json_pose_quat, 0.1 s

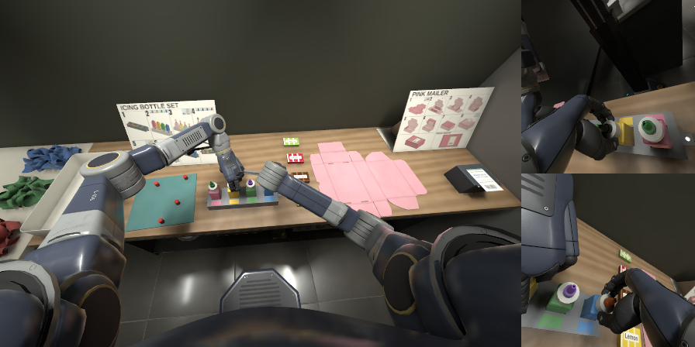R 475 -68 119, -1 0 -100, 97 -25 -1, 27, tips 15 24 124, 25 66 126, 6 67 126, -10 43 56, -22 42 51. L 474 82 118, 0 0 -100, 89 46 0, 27, tips 15 -25 124, 24 -67 126, 6 -67 125, -10 -43 56, -22 -42 51. Base. Camera 107 -5 710, 57 -4 -82, -7 -100 0
{"right": {"position": [0.475, -0.068, 0.119], "rotation": [0.002, -0.790, -0.613, 0.003], "gripper": 0.027, "thumb": [0.015, 0.024, 0.124], "index": [0.025, 0.066, 0.126], "middle": [0.006, 0.067, 0.126], "ring": [-0.010, 0.043, 0.056], "little": [-0.022, 0.042, 0.051]}, "left": {"position": [0.474, 0.082, 0.118], "rotation": [0.001, -0.521, -0.853, 0.001], "gripper": 0.027, "thumb": [0.015, -0.025, 0.124], "index": [0.024, -0.067, 0.126], "middle": [0.006, -0.067, 0.125], "ring": [-0.010, -0.043, 0.056], "little": [-0.022, -0.042, 0.051]}, "base": [0.000, 0.000, 0.000]}

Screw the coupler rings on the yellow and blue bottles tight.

{"right": {"position": [0.475, -0.069, 0.119], "rotation": [0.002, -0.776, -0.630, 0.004], "gripper": 0.014, "thumb": [0.015, 0.023, 0.124], "index": [0.025, 0.067, 0.126], "middle": [0.006, 0.068, 0.126], "little": [-0.021, 0.042, 0.051]}, "left": {"position": [0.474, 0.082, 0.119], "rotation": [-0.002, -0.502, -0.865, 0.000], "gripper": 0.014, "thumb": [0.015, -0.024, 0.124], "index": [0.024, -0.068, 0.126], "middle": [0.005, -0.067, 0.125], "ring": [-0.010, -0.042, 0.056], "little": [-0.021, -0.042, 0.051]}}
